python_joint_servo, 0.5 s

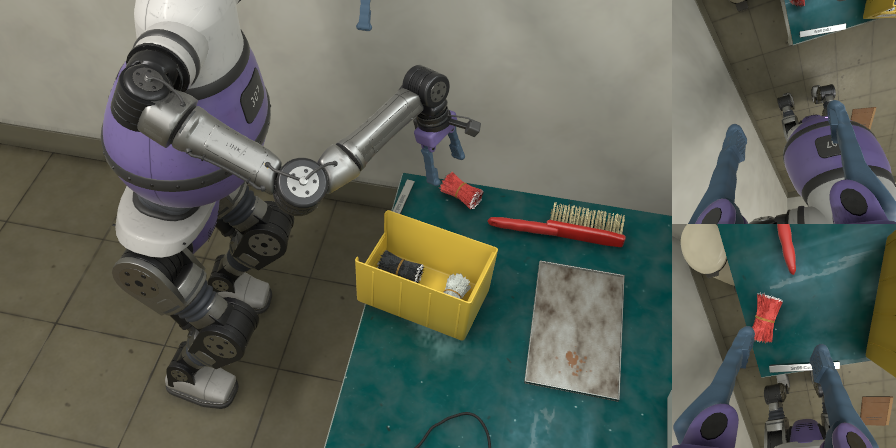R joints 66 9 -62 76 -132 96 -98, 592 -40 127, 25 2 -97, -45 -88 -13, 71. L joints 118 31 -86 104 -62 101 -103, 395 110 382, 0 0 -100, 0 -100 0, 100. Torso joints 194. Camera 716 -1419 1423, -17 66 -73, 97 24 -1
right.servo_j([1.148, 0.159, -1.079, 1.326, -2.297, 1.677, -1.707])
right.gripper.move(0.071)
left.servo_j([2.057, 0.534, -1.497, 1.820, -1.078, 1.767, -1.791])
left.gripper.move(0.100)
torso.move(0.194)

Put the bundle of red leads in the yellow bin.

right.servo_j([1.135, 0.026, -1.067, 1.104, -2.309, 1.601, -1.735])
left.servo_j([2.056, 0.536, -1.497, 1.822, -1.079, 1.766, -1.791])
